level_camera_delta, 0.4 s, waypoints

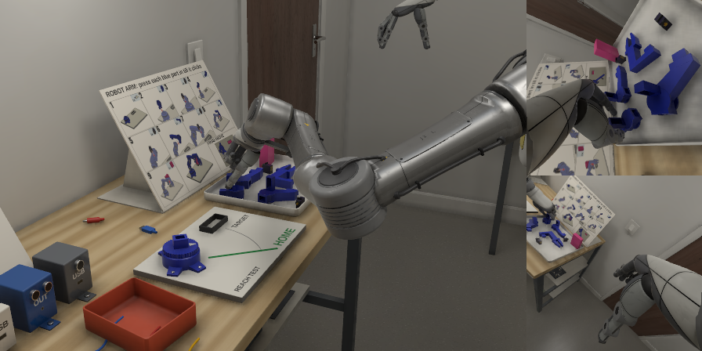R 398 244 1641, 0 100 0, -98 0 21, 104, tips 9 -10 133, 25 112 135, 6 113 135, -11 113 131. L -76 498 1252, -50 87 1, -2 0 -100, 18, tips 15 -26 134, 17 -75 136, 7 -47 81, -11 -44 71. Camera 545, 0 36 93, 100 0 0

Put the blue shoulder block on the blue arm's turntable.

R501500500i500500500m500500500 L498503499500500500499t500499500i500502500m500500500r500500500
